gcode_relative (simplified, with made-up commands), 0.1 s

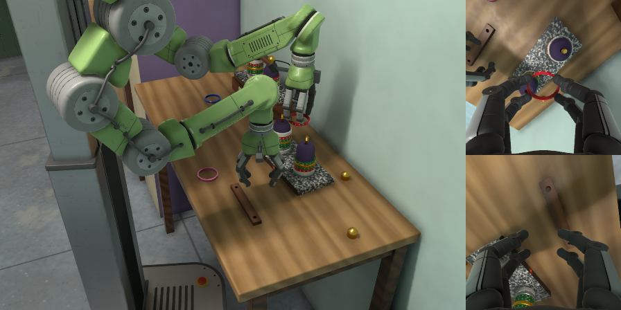R 327 -55 871, 1 1 -100, -99 12 -1, 46, tips 18 -31 147, 18 31 146, -18 31 147, -18 -31 146. L 447 82 980, 0 0 -100, 50 87 0, 32, tips 19 22 145, 18 -26 146, -18 -28 146, -18 27 147. Base. Camera 202 -999 1617, 5 82 -58, 100 -7 -2

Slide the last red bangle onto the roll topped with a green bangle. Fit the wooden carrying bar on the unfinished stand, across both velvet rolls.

T1 G91 G1 X-11.2 Y-6.8 Z-9.3 A-0.4 B0.0 C6.2 S46.4
T2 G91 G1 X5.1 Y-19.7 Z-4.8 A0.0 B0.0 C0.0 S16.7
